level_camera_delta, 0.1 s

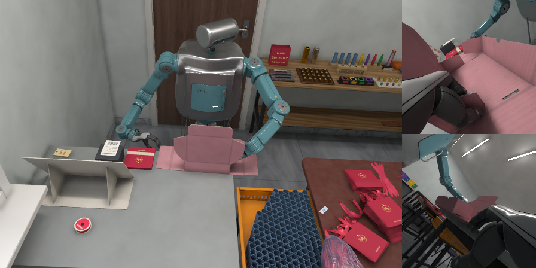R -195 1299 1412, 72 59 -37, 52 -81 -27, 65, tips 15 7 124, 21 87 125, 4 87 126. L 193 1244 1246, -6 98 20, 100 6 1, 0, tips 20 -32 123, 20 -44 123, 4 -44 122. Base. Camera 2041, 3 64 77, 100 -5 0

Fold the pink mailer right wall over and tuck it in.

R516526482495500490501t500500500i500501500m500500500 L502514501501500500500t497487496i500507497m500501500 B500500500
